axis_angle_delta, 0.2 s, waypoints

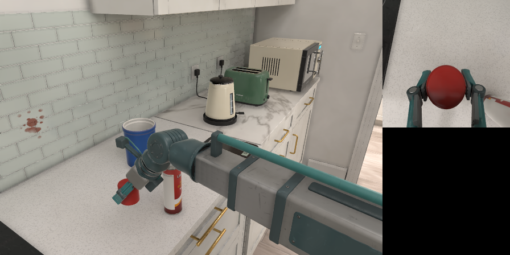R -48 -725 122, 3 -63 -78, -100 -6 0, 51. Base. Camera 376 -254 595, -77 -48 -42, -53 85 0

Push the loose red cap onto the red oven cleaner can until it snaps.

position: 1.1 1.7 5.9; rotation: -0.07 -0.11 0.99 0.4; gripper: 4.2
